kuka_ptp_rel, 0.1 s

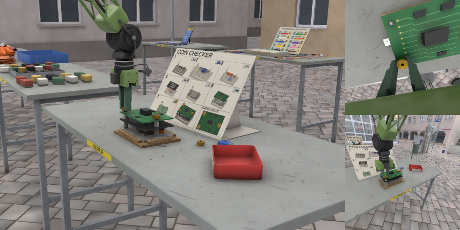R joints -11 38 103 0 39 -170, 829 154 933, 0 0 -100, 2 -100 0, 25. Torso joints 603. Base. Camera 264 -1069 1245, 51 83 -24, 85 -52 0

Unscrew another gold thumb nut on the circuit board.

PTP_REL {A1 0.00, A2 0.00, A3 0.00, A4 0.03, A5 0.01, A6 8.39}
GRIP(34.7)
